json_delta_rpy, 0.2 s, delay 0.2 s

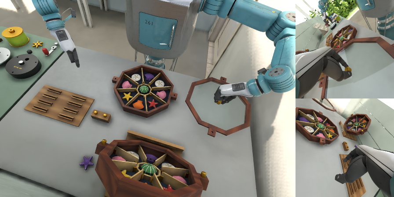R 466 -305 132, 0 0 -100, 71 71 0, 33, tips 15 13 125, 15 80 125, 6 43 74. L 460 370 95, 0 0 -100, -10 100 0, 5, tips 15 -30 124, 16 -57 125, 6 -44 66. Base. Camera 886 115 629, -54 -8 -84, -26 96 7

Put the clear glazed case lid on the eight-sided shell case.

{"right": {"grip": 0.34}, "left": {"position": {"x": -1.2, "y": -33.1, "z": -0.7}, "rotation": {"roll": 0.1, "pitch": 0.0, "yaw": -7.5}, "grip": 0.00, "middle": {"middle_x": 0.0, "middle_y": -0.6, "middle_z": -1.4}}}
